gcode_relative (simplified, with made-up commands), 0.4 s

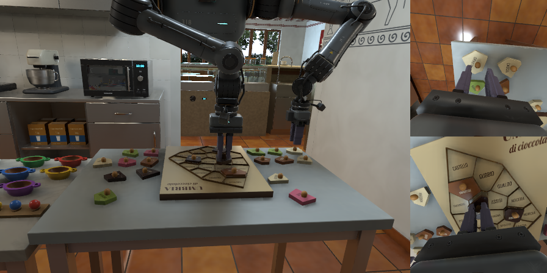R 383 38 72, 0 0 -100, -6 -100 0, 14. L 200 355 57, 0 0 -100, 99 -10 0, 33. Base. Camera 1106 -98 349, -95 10 -29, 10 99 3

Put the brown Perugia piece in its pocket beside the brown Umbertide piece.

T1 G91 G1 X0.3 Y0.3 Z-5.4 A0.0 B0.0 C0.0 S10.5
T2 G91 G1 X-1.5 Y5.2 Z-4.9
